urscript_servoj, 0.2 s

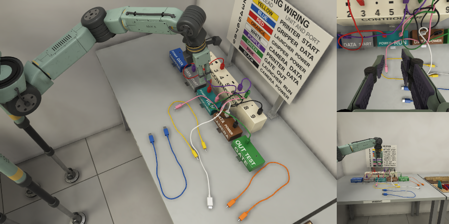R joints -32 102 75 78 -88 -98 130, 855 -80 211, 26 1 -97, 6 -100 1, 33. Torso joints 593. Base. Camera 523 -655 896, 19 54 -82, 94 -33 0
servoj([-0.5510, 1.7853, 1.3063, 1.3553, -1.5295, -1.7028, 2.2653])
rq_move(185)
set_torso([0.593])
set_base([0.000, 0.000, 0.0000])

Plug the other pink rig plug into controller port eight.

servoj([-0.6095, 1.7765, 1.3361, 1.4099, -1.6823, -1.7762, 2.2684])
set_base([0.000, 0.000, -0.0001])
